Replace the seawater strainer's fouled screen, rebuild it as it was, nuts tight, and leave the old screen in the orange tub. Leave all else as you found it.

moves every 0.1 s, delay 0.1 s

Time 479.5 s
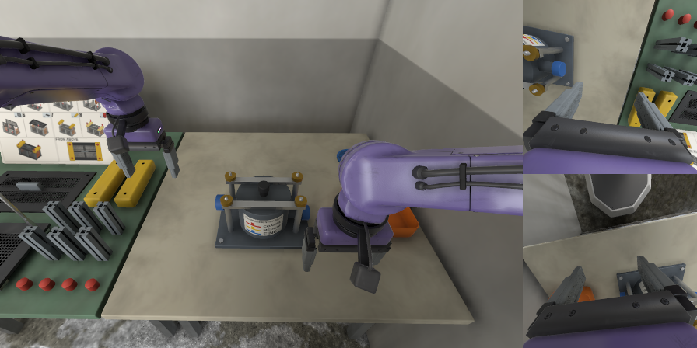C543 R529602298500600500400500501094e589514249 L433593348500600500400500501094e431514268

hold
B495500504
B483500514
B471499525
L498497495 B467499529
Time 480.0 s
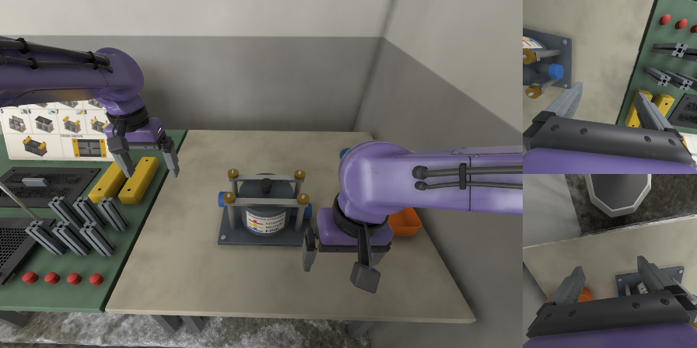C543 R529602298500600500400500501094e589514248 L433593348500600499400500501094e430514266

B476499521
L501500501
L503503506
hold
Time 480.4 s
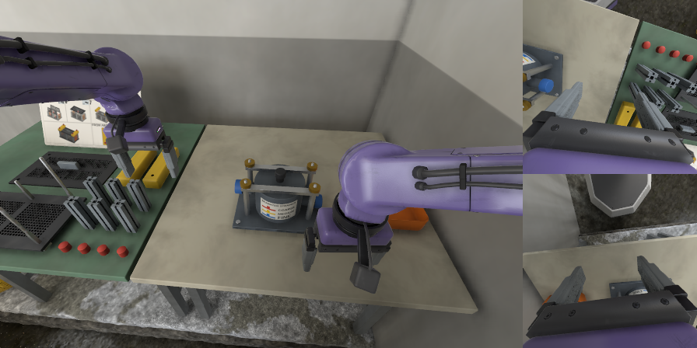C543 R529602298500600501400500501094e589514249 L433593349500600500400500501094e431514268

L500501501
hold
hold
hold
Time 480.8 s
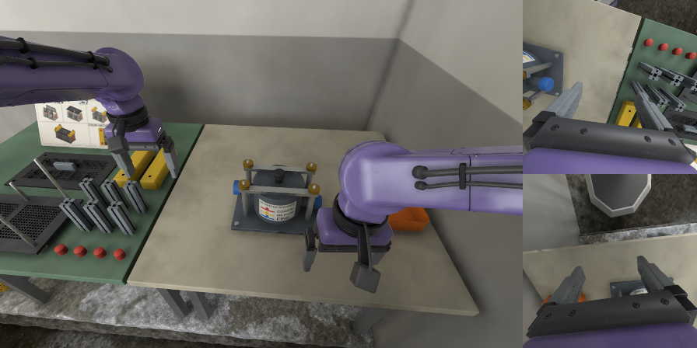C543 R530602299500600500400500501094e589514250 L433592349500600500400500501094e431514269

hold
R500500509500504500460e501503507 L507501501500510500500
R500498517500509500460e502506516 L515501500500522500460
R500497534500520500460e501510528 L526503502500541500460
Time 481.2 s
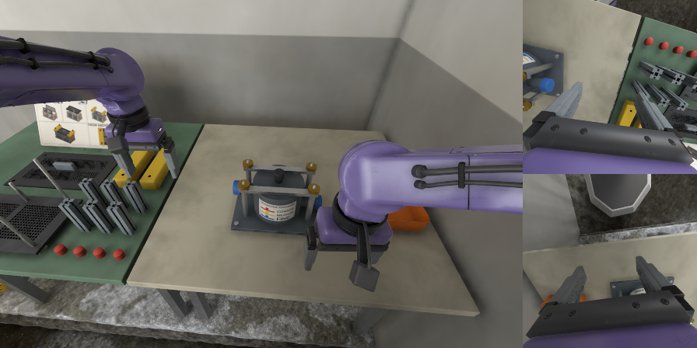C543 R529602300500600500400500504058e589515251 L435593349500600500400500509094e430514268

R501497550500531500488e496511536 L534505504500557500460
R502497562500541500500e484507536 L537506505500568500482
R502497567500548500500e471502533 L537505504500574500500
R501496568500554500500e461499529 L535504503500576499500
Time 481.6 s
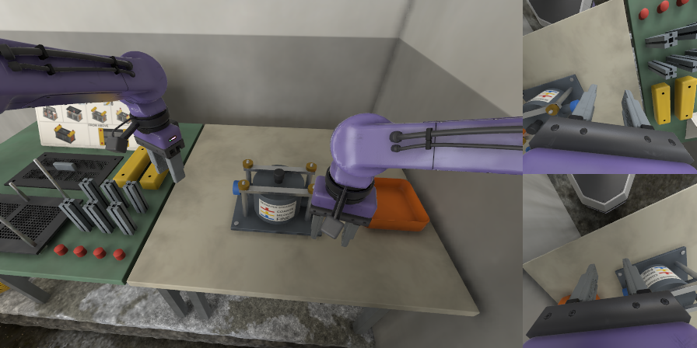C543 R530601317500600499409500542046e585517262 L446595349500600500428500570046e426516271

R501496568501557499500e456500528 L533504503500577499500
R501497569501559499500e453504530 L532504503500576499500
R502497569501559499500e453509532 L532504503500576500500
R501497569501558500500e452515533 L532504503500576500500
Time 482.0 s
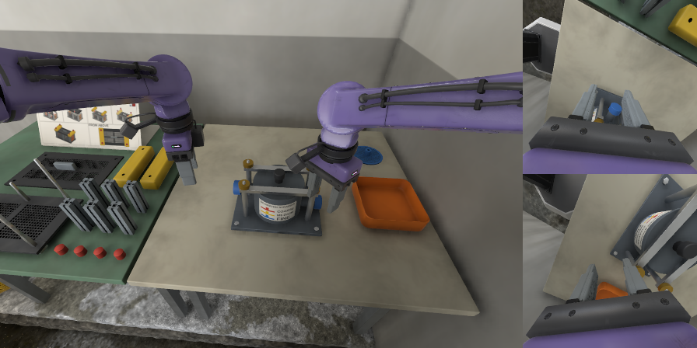C543 R530600339500600499452501588046e571518272 L457596351500600500505500600046e422521277

R501497569501555500500e453521535 L532504503500577500500
R501498568502550500500e458530538 L532504503500577499500
R501500564502544500500e465536539 L532504503500577499500
R500502552502533500500e475536533 L533505503500576499500
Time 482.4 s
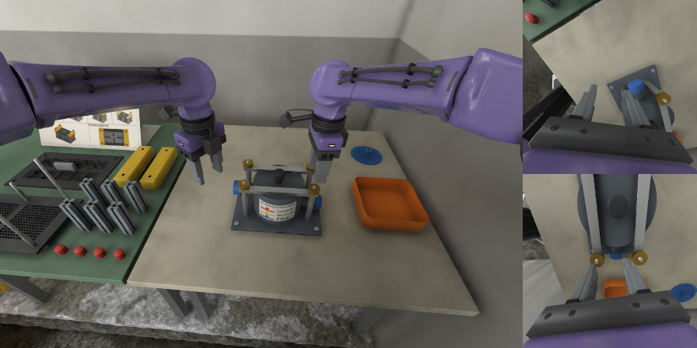C543 R531599361500600499508501600046e558527284 L467597352500600499579501562046e420528284

R500503537501523500500e483530525 L535505503500576499500
R500502521e491519515 L537505503500575499500
R500501510 L538505503500572499500
L534504503501560499500
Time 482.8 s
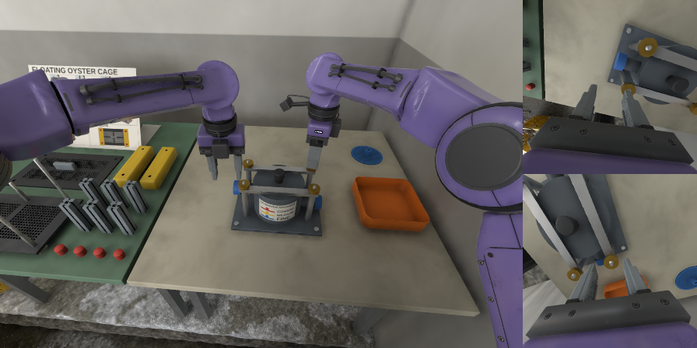C543 R531600370500600499528501596046e553535290 L478599353500600499599500483046e422536291

L527504502501545499500
L517502501501527500500
hold
hold
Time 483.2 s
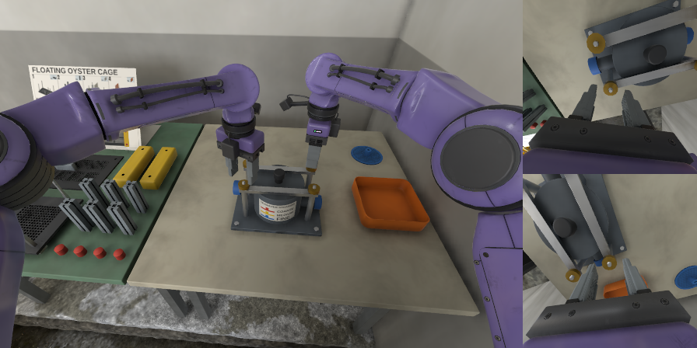C543 R531600370500600500528501596046e553535290 L485600353500600500584500446046e426540295

L501500500
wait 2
R501505500 L499506499
R501511500 L498512498
R501517500 L498519498
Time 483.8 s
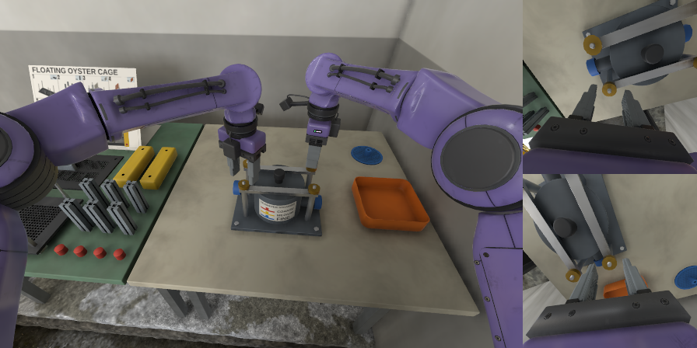C543 R531601371500600500528500596046e553535291 L485601353500600500583500445046e425540295

R500520500501500500500 L499521499
R500517500 L500518500
R500512500 L500513500
R500506500 L500507500500500499500
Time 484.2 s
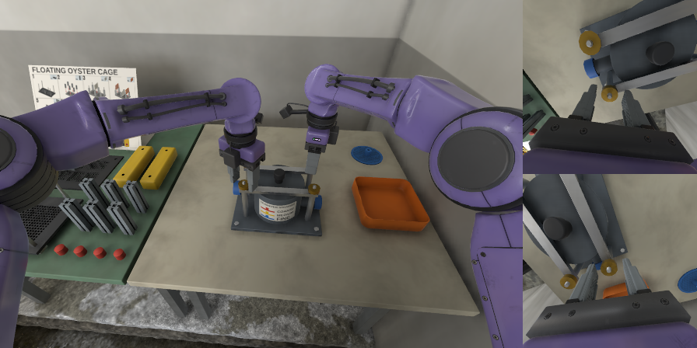C543 R531607370500600500528500596046e553536291 L485607353500600500583500445046e425542296

R500503500500500500460 L500503500500500499460
R500501500500500500460 L500501500500500499460
R500500501500501500469 L500500500500500500468
hold
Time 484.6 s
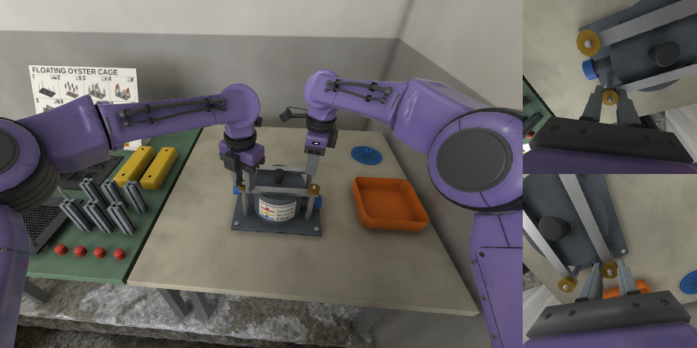C543 R531608370500600500528500596028e553536291 L485608353500600500584500445028e424543296

R500500501500499500500 L500500500500499500500
R500500501500492500500 L500500500500492500500
R500500501500482500500 L500500500500482500500
R500500501500461500500 L500500500499462500500
R500500501500442500500 L500500500499443500500
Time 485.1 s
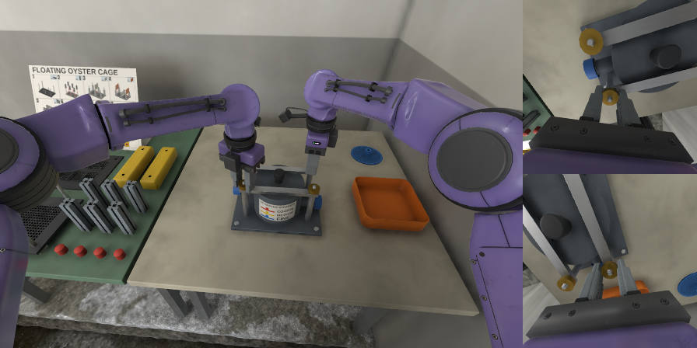C543 R531608370500600500518500598028e554536292 L485608353500600500589500455027e425541295

R500500501500428500500e519507505 L500500500499428500500e515482490
R500500501500422500500 L500500500499422500500
R500500501500420500500 L500500500499420500500
R500500501500419500500 L500500500499420500500
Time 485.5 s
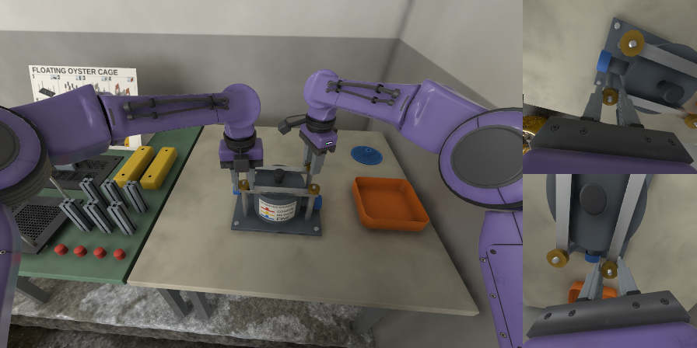C543 R531608370500600500445500583028e560538293 L485608353501600500596499529027e430535292

R500500501500419500500e519512506 L500500500499420500500
R500500501500419500500 L500500500499420500500
R500500501500419500500 L500500500499419501500
R500500501500419500500 L500500500499419501500
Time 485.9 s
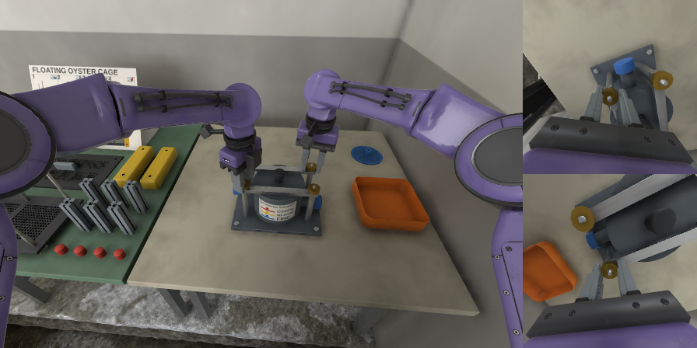C543 R531608370500600500400500509028e565542295 L485608353501600500538500592027e438529287

R500500501500419500500e515515506 L500500500499419501500
R500500501499419500500 L500500500499419501500
R500500501499420500500 L500500501499419501500
R500500501500420500500 L500500501499420501500
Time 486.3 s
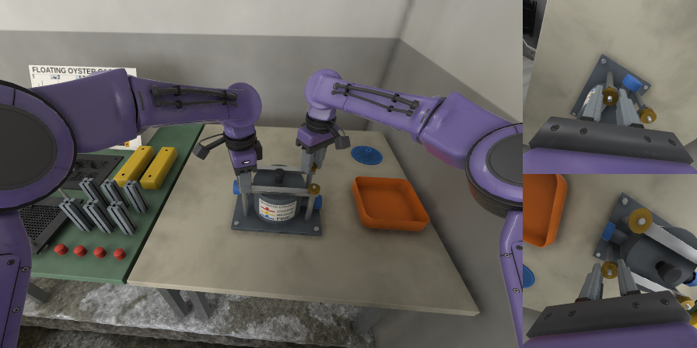C543 R531607370501600500431501428028e570546296 L485608353501600500451500587027e447526283

R500500501500420500500e512517505 L500500501499420500500e521498492
R500500501500419500500 L500500501499420500500e511499496
R500500501500419500500 L500500501500419500500e503499499
R500500501499419500500 L500500501499419500500e501500501
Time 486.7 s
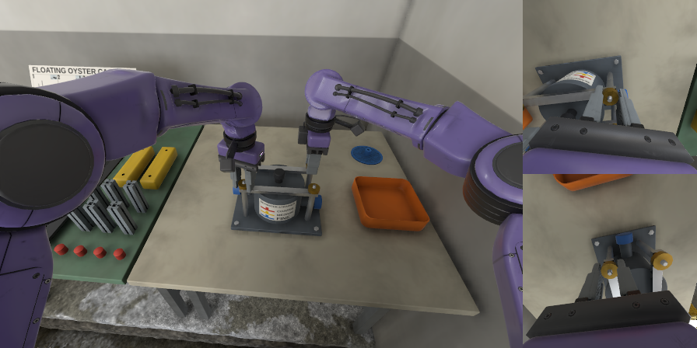C543 R531607370500600501512500401028e573551298 L485608353500600500402500517027e453525281

R500500501499419500500 L500500501499419500500e500501501
R501500501499419500500 L500500501499420500500e501501500
R501500501500419500500 L500500501500420500500e500501500
R501500502500420500500 L500500501500420500500e499500501
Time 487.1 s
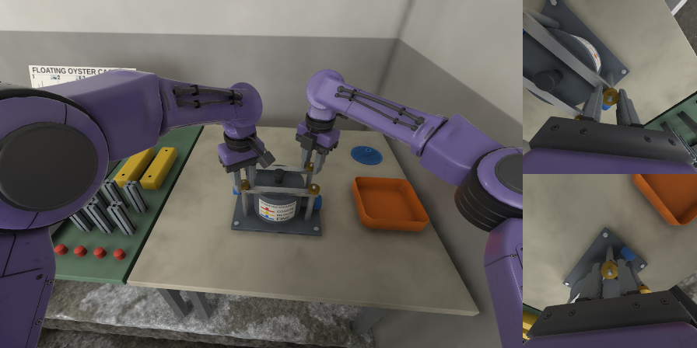C543 R531607370500600500585500448028e575557300 L485608353500600500425500434027e453525281

R500500502500420500500 L500500501500419500500e499500501
R500500502500424500500 L500500501500423500500
R500500502500444500500 L500500501499444500500e505500498
R500500502500468500500 L500500501499468500500
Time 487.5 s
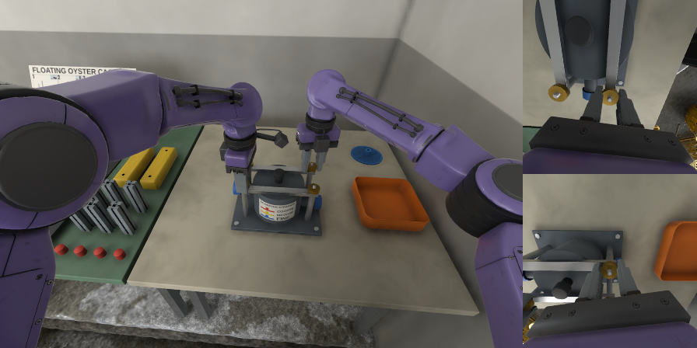C543 R531607370500600500595500531028e576562301 L485608353500600500502500400027e454525280

hold
hold
hold
hold
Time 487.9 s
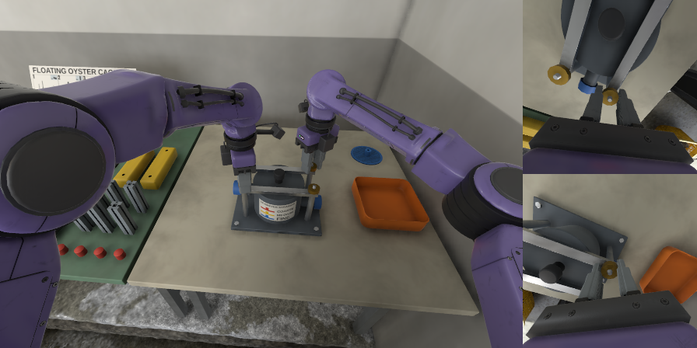C543 R531608371501600500588500548028e576562301 L485608353500600500520500402027e455525280

R500500502501508500512 L500500500500508500513
R500500502501518500500 L500500500500518500500
R500500500500537500500 L500500500500539500500
R499500499500554501500e499490498 L499500500499558500500
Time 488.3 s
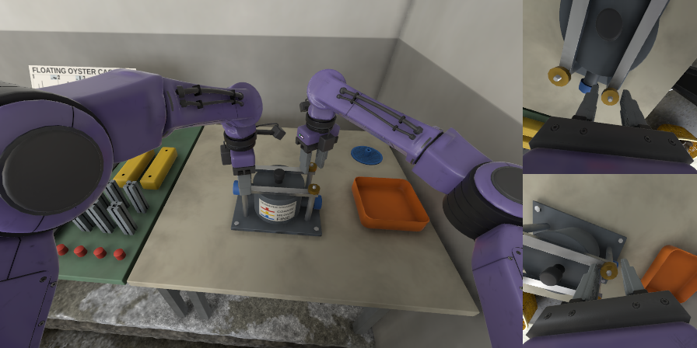C543 R531608371501600500592499538040e576561300 L485608353500600500509500400040e453525280

R499499499500567500500 L500500499500572500500
R499500500500572500500 L500500500500578500500e471506514
R500500500500574500500e497487497 L500500500500580500500
R501499500500575500500 L500500500500580500500
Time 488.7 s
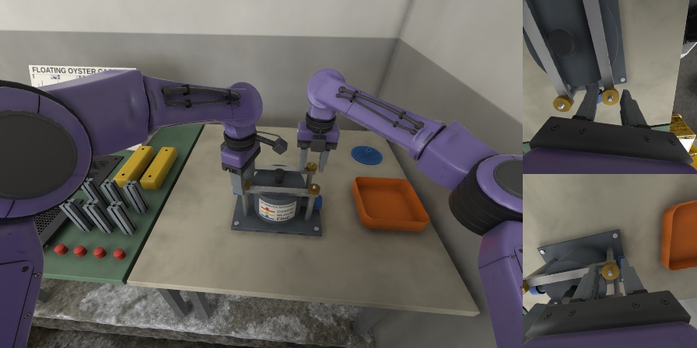C543 R531608371500600500595500469040e575557299 L485608353500600500438500422040e445527284

R500500499500575500500 L500500500500580500500
R500499500500575500500 L500500500500580500500
R500500500500574500500e493485496 L500499500500581499500e473515514
R500499500500574500500 L499499500500581499500
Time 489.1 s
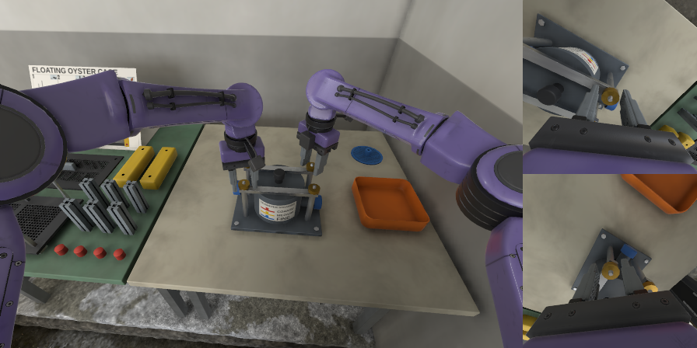C543 R531608371500600500541500409040e573552298 L485608353500600500400500499040e436530289

R500500500500574500500 L500500500500581499500
R500499500500575500500e491486496 L500500500501580500500e477520513
R501500500500575500500 L500500500501580500500
R500500500500575500500 L500500500501580500500
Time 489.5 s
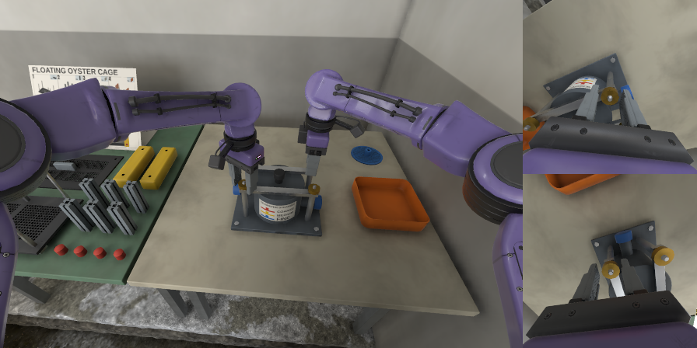C543 R531608371500600500461500408040e570547297 L485608353500600500437501578040e429537293

R500500500500574500500 L500500500500580500500e483523512
R500499500500574500500e489488495 L500500500500580500500
R500499500500575500500 L500500500500580500500
R500499500500575500500 L500500500501581500500
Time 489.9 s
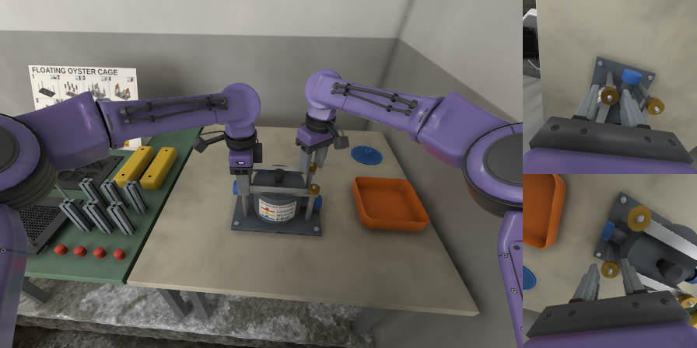C543 R531608371500600500406500466040e567543295 L485608353500600500521500598040e424544297

R500500500500575500500 L500500500501581500500e488525509
R500499500500574500500 L500500500500581499500
R500500499500574500500e486491495 L499500500500580500500
R500500500500574500500 L500500500500580500500
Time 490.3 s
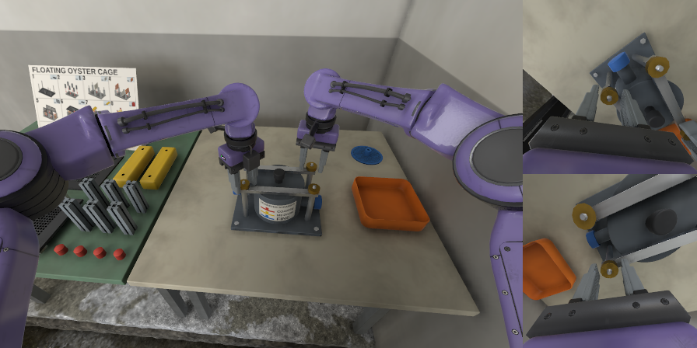C543 R531607371500600500411500546040e561539294 L485608353500600500589500545040e421552300

R501500499500575500500 L500500500501580500500e494525507
R501499500500571500500 L500500500500577500500
R500499500500552500500 L500500500500556500500
R500499500500528500460 L499500500500530500460
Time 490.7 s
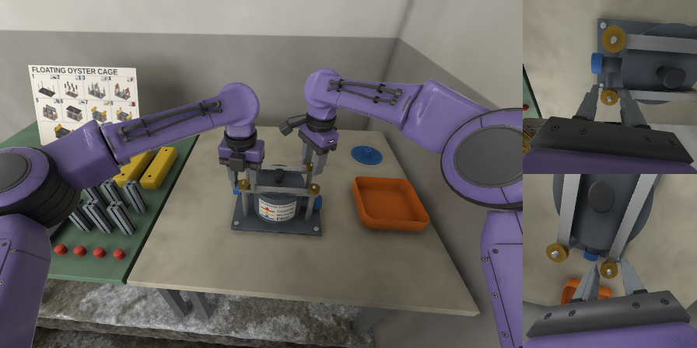C543 R531607371500600500472500596040e556537292 L485608353500600500592500461040e419559302

R500500500500504500500 L500500500500504499500
R500500500500485500500 L500500500500485500500
R500500501501464500500 L500500500500462500500e501490498
R500500501501445500500e515505504 L500500500500442500500
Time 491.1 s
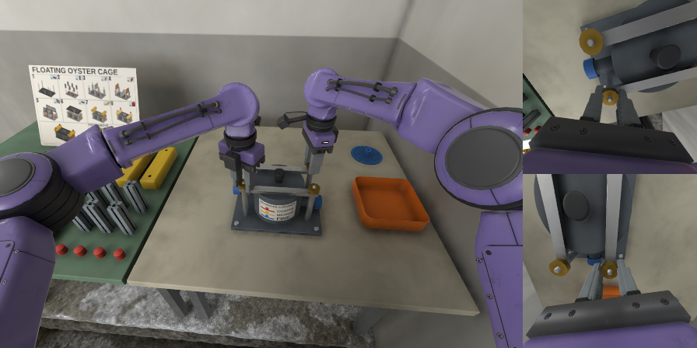C543 R531607370500600500479500598028e556537292 L485608353500600500589500454027e419558302

R500500501501432500500 L500500500500428500500
R500500501500427500500 L500500500500422500500
R500500501500426500500 L500500500500420500500e507476493
R500500501500425500500 L501500500499420500500
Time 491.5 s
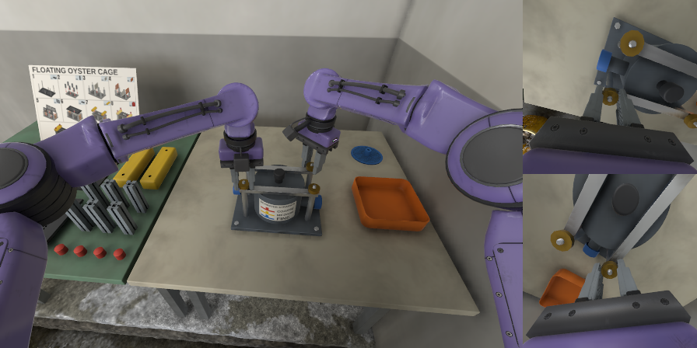C543 R531607370501600500420500560028e562539294 L485608353500600500596500529027e421551299

R500500501500425500500e518512506 L501500500499420500500
R500500501500425500500 L501500500499420500500
R500500501499425501500 L501500500499419500500e512477490
R500500501499425501500 L501500500499419500500
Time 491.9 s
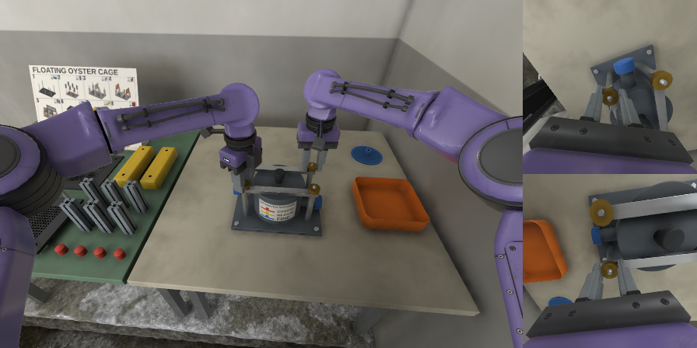C543 R531607371501600501402501481028e567543295 L485608353500600500538500592027e424543296

R500500501499426500500 L501500500499419500500
R500500501500426500500e513514505 L501500500499419500500e518479489
R501500501500426500500 L501500500499419500500
R501500501500425500500 L501500501499419500500
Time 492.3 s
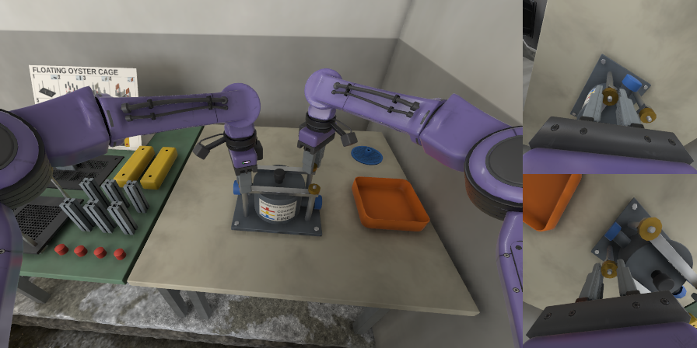C543 R531607371500600500447500415027e571548297 L485608353500600500452500588027e429536293

R501500501500425500500 L501500501499420500500e522483488
R501500501500425500500 L501500501499420500500
R501500501500426500500e509517504 L500500501499420500500
R501500502500426500500 L500500501499419500500
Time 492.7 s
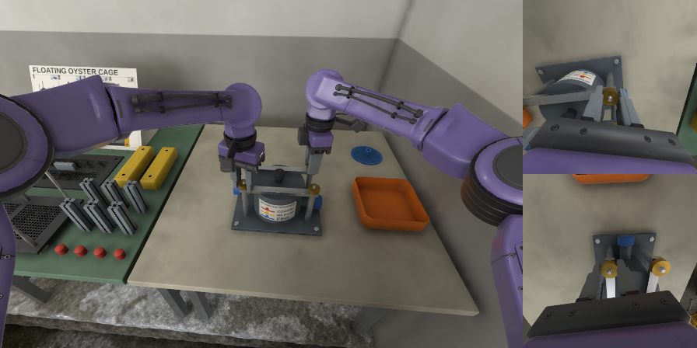C543 R531607370500600500527500404027e574552298 L485608353500600500402500518027e436530289

R501500502500426500500 L500500501499419500500
R501500502500425500500 L500500501500419500500e527489487
R501500502500425500500 L500500501499419501500
R501500502500425500500e504516504 L500500501499419501500
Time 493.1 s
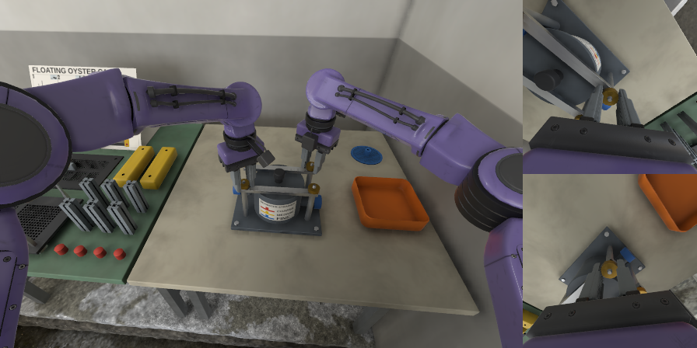C543 R531607370500600500589500454027e575557300 L485607353501600500425501434027e445526284

R501500502500425500500 L500500501499420501500
R501500502500429500500 L500500501499424501500
R501500502500449500500e501512503 L500500501499444501500
R500500502500471500500
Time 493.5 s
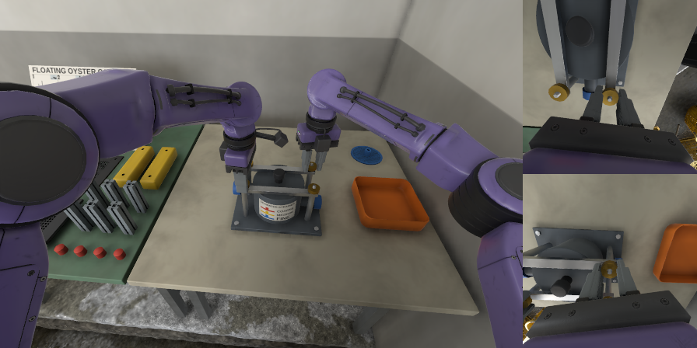C543 R531607370500600500595500533027e577561300 L485607353501600500502500400027e454525280

hold
R500500502
hold
hold
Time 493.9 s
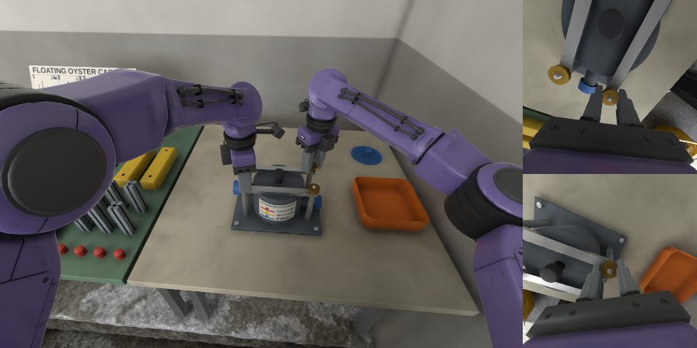C543 R531607370500600500588500548027e577562301 L485608353501600500520500402027e455525280

R500500502500508500513 L500500500500507500513
R500500502500519500500 L500500500500518500500
R499500501500539500500 L500500500500539500500
R499500500500558500500e497489498 L499500500500558500500e477503511
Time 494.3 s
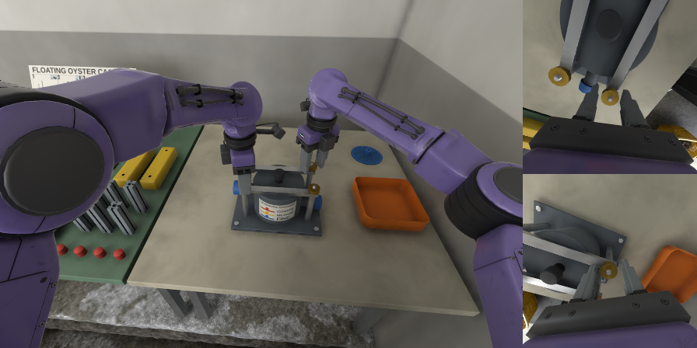C543 R531607370500600500592500538040e576561300 L485608353501600500509500400040e453525280

R499499499500572500500 L499500499500572500500
R499500500500578500500 L499500500500578500500
R500500500500580500500e496484496 L500500500500580500500
R501500500500581500500 L500500500500580500500
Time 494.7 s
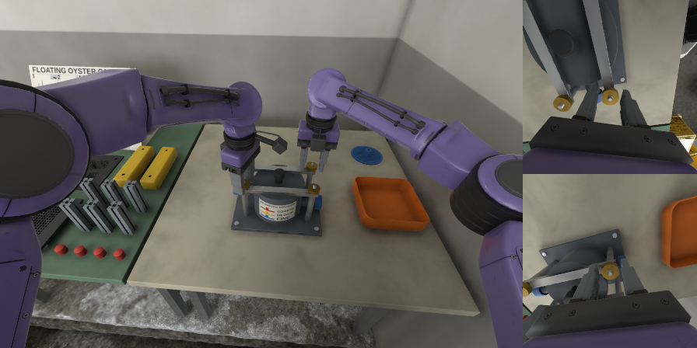C543 R531607371500600500593500464040e575556299 L485608353500600500438500422040e445527284

R501499500500581500500 L500499500500580500500e472512515
R500500500500581500500 L500499500500580500500
R500499500500580500500e492485496 L500499500500580499500
R500500500500580500500 L500500500500581499500
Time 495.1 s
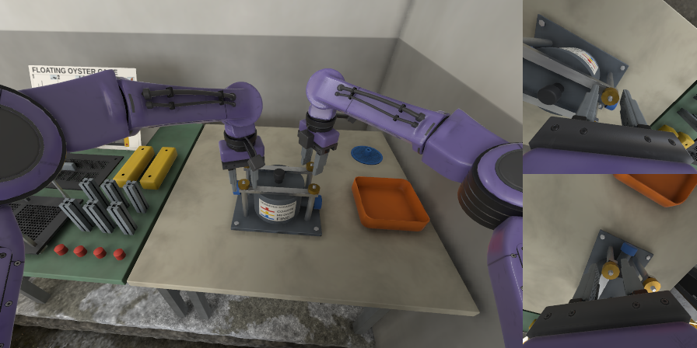C543 R531607371500600500530500405040e573551298 L485607353500600499400500499040e436531289

R500499499500580500500 L500500500501581499500
R500500499500581500500e490485495 L500500500501581500500e477520513
R500499500500581500500 L500500500501580500500
R500500500500581500500 L500500500500580500500
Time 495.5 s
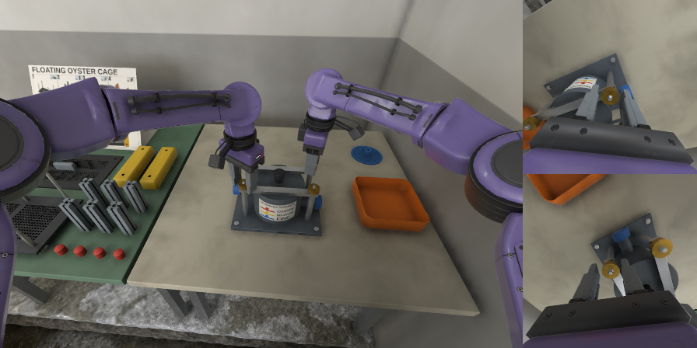C543 R531607370500600500445501417040e569546296 L485607353500600500437500578040e429537293

R500500501500581500500 L500500500500580500500e483523512
R500500500500581500500 L500500500500580500500
R500499500500580500500e486489495 L500500500501580499500
R500499500501580500500 L500500500501581499500
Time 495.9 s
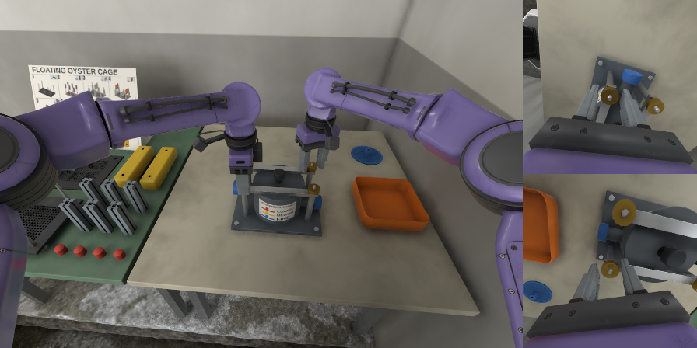C543 R531607371500600500400500491040e564541295 L485608353500600499521501598040e424544297

R500499500501580500500 L500500500500581500500e489525509
R500500500500581500500 L500500500500581500500
R500500500500581500500 L500500500500580500500
R500500500500581500500e484492495 L500500500501580500500e493526508
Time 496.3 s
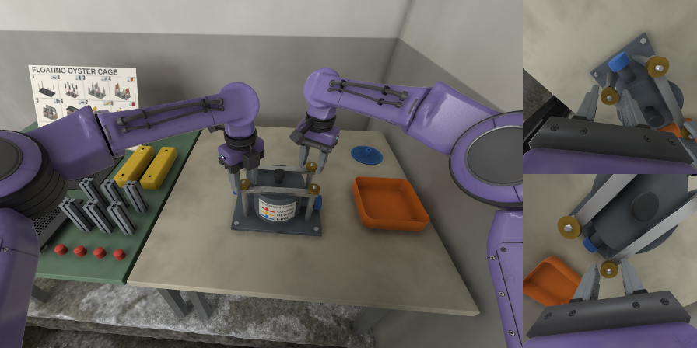C543 R531607371500600500431500572040e559538293 L485608353500600499589500545040e421551300

R500499500501580500500 L499500500501580499500
R500499499501576500500 L499500500501576499500
R501499500500556500500 L500500500500556500500
R500500500500531500460 L500500500500531500460
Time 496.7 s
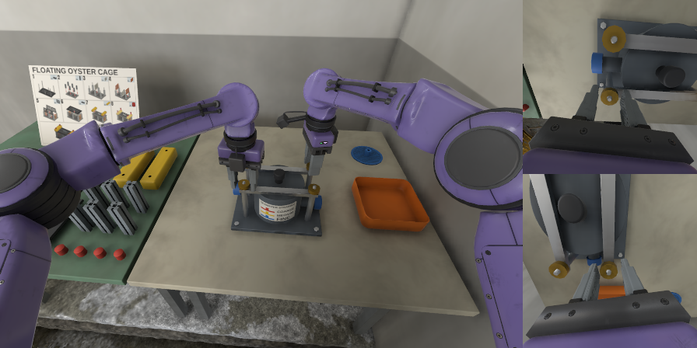C543 R531607371500600500510500599040e554536291 L485608353501600500592499461040e419559301

R501500500500505500500 L501500500500505500500e501504501
R500500500500485500500 L500500500500485500500e500498499
R501500501500462500500 L500500500500462500500
R501500501500442500500 L500500500500442500500e502482495
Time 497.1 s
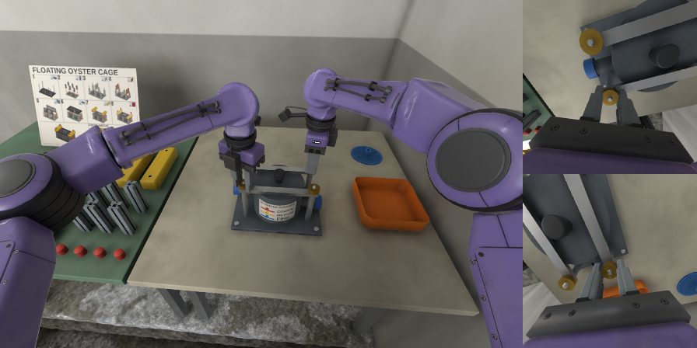C543 R531607370500600500518500598027e554536292 L485607353500600500589500454027e419558302

R501500501500428500500 L500500500500428500500
R501500501500421500500e521507506 L500500500499422500500e505477493
R501500501500419500500 L500500500499420500500
R501500501500418500500 L500500500499420500500e508476492
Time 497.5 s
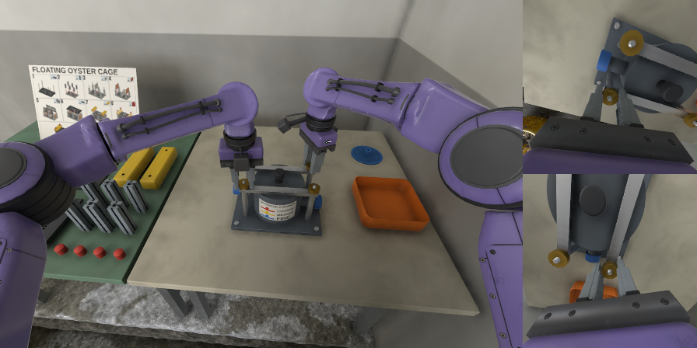C543 R531607370501600500446500584027e560538293 L485607353500600500596500528027e420551300

R501500502500418500500 L501500500499419500500
R500500502500418500500 L501500500499419500500e511477491
R500500502500419500500 L501500500499419500500
R500500502500419500500e516515506 L501500500499419500500
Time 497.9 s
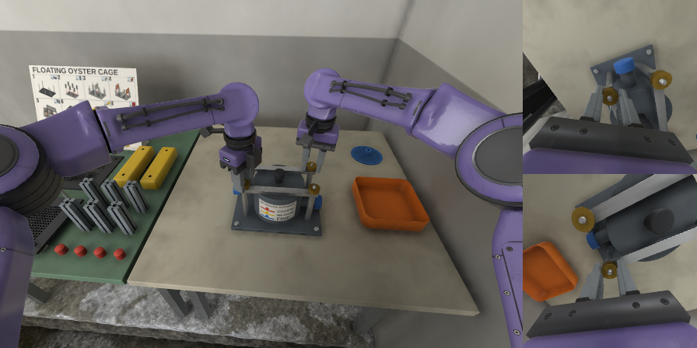C543 R531607370501600500400500510027e565541295 L485607353500600500538500593027e424543297

R500500502500419500500 L501500500499419500500
R500500502500419500500 L501500500499419500500e517479489
R500500502500419500500 L501500500499420500500
R500500502500419500500e512517506 L501500500499420500500
